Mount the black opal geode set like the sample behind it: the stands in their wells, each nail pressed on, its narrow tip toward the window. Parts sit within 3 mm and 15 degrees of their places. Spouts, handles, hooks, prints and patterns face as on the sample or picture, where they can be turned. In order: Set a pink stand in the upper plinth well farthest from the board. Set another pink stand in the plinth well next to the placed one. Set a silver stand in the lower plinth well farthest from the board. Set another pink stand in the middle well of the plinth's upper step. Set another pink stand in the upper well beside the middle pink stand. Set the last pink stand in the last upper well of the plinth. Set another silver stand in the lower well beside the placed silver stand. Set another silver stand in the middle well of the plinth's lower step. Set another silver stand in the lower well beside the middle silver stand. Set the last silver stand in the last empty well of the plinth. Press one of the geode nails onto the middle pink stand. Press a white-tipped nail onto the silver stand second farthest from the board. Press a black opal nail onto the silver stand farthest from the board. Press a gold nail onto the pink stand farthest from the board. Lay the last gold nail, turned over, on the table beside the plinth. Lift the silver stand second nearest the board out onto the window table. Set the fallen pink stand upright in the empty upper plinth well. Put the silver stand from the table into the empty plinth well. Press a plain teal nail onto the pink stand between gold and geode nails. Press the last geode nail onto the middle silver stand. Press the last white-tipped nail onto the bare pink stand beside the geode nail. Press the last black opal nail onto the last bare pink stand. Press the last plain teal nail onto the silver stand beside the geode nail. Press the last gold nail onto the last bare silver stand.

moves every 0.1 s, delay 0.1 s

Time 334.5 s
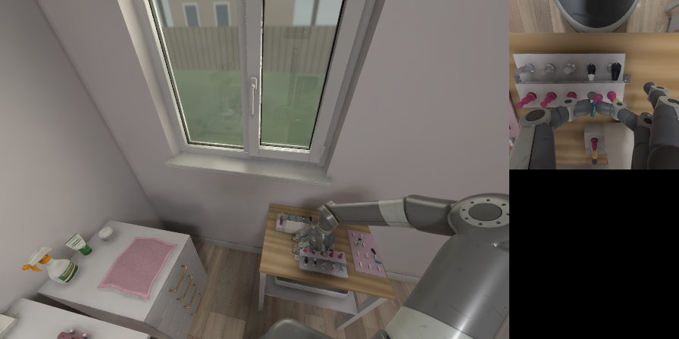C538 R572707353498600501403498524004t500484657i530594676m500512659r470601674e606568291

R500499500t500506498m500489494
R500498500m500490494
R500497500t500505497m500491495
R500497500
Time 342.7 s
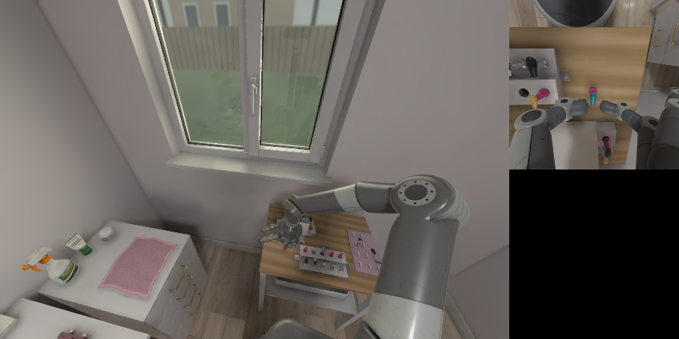C538 R539708362498600500403498524017t500479658i530624657m500519660r470625657e591572309

R500504500500506500500t500501500m500499500
R500509500500511500500
R500511500
R500510500500502500500
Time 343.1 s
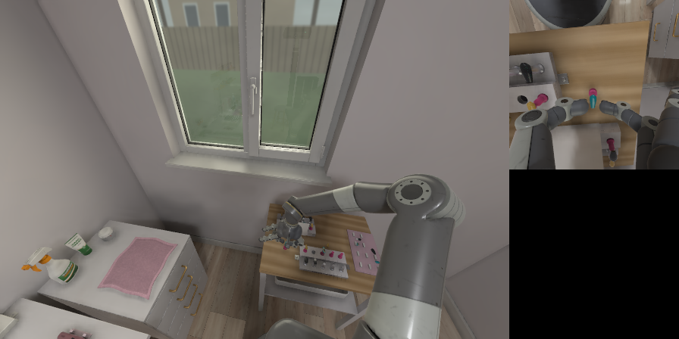C538 R539711362498600500406498534016t500479658i530624657m500518660r470625657e590573311

R500507500
R501504500
R501502500
hold
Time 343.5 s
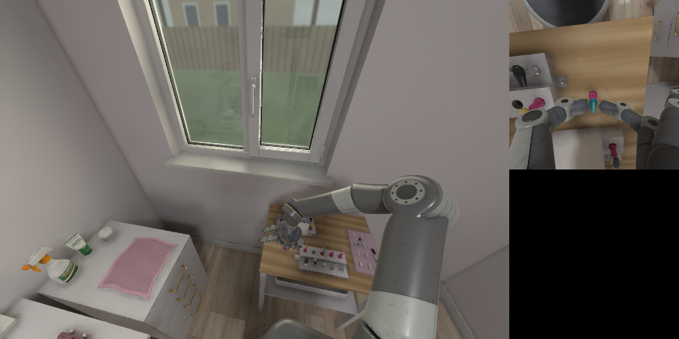C538 R539713362498600500406498534015t500479658i530624657m500518660r470625657e590574312

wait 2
Rt500504500m500495500
hold
Rt500504500m500495500
Rt500504500m500495500
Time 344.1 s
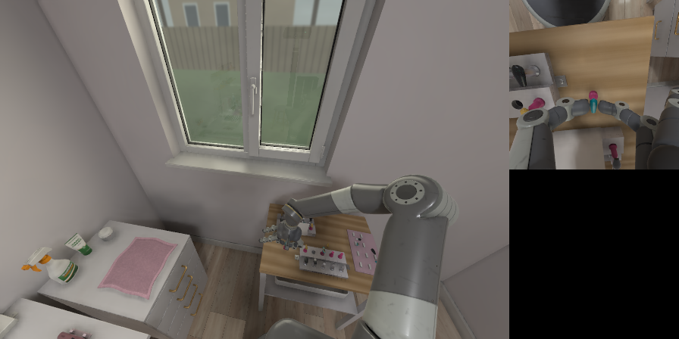C538 R539713362498600500406498534008t500483658i530624657m500514660r470625657e590574312

Rm500495500
Rt500504500m500495500
Rt500500499m500499499
Rt500502498i500499501m500496497r500498502
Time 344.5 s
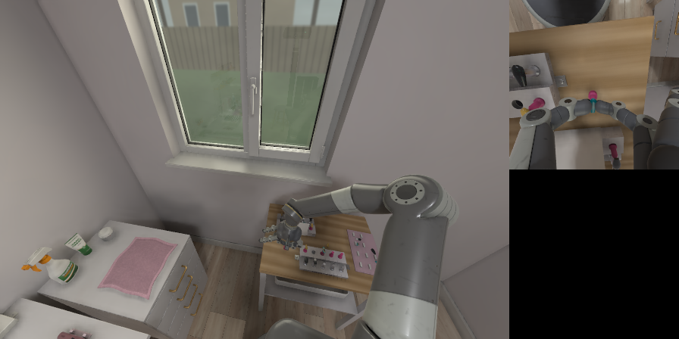C538 R539713362498600500406498534004t500484658i530624657m500511661r470625657e590574312

Ri500496503m500495497r500494505
Rt500503498i500495505m500494497
Ri500495504r500495504
Ri500493505r500494504
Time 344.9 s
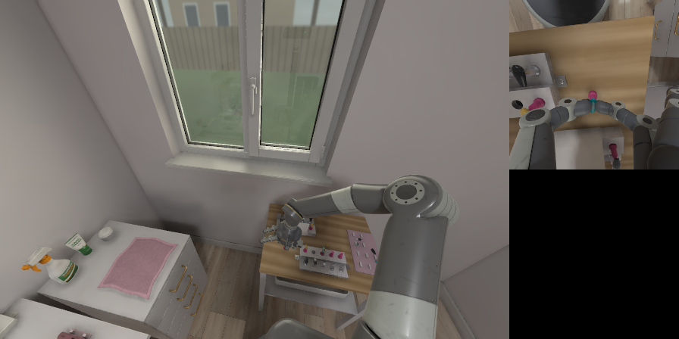C538 R539713362498600500406498534004t500484658i530620661m500511660r470619662e590574312

Ri500494505r500494505
Ri500494504r500494505
Ri500495503r500495503
Ri500498501r500500499
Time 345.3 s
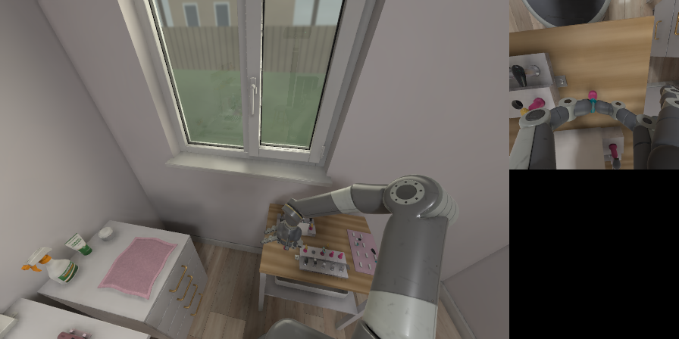C538 R539713362498600500406498534004t500484658i530612667m500511660r470612667e590574312

Ri500498501r500501499
R500495500r500499500e502498497
R500486500e503493493
R500473500e502484486
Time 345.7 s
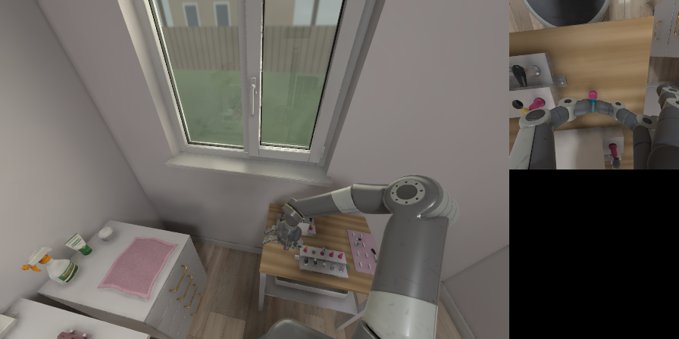C538 R539710362498600500406498534004t500484658i530610668m500511660r470611667e590573310

R500458500e501476479
R504457498500500500500e504476476
R512467496500499501500
R526481494500498502500
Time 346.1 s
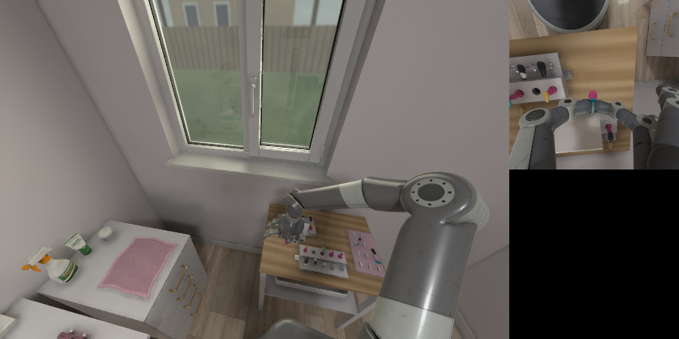C538 R540695361498600501406498533004t500484658i530610668m500511660r470610668e592563301

R542493490501496504500
R553499486501495505500
R558501485501495505500e538505462
R552503487501495504500e534509466
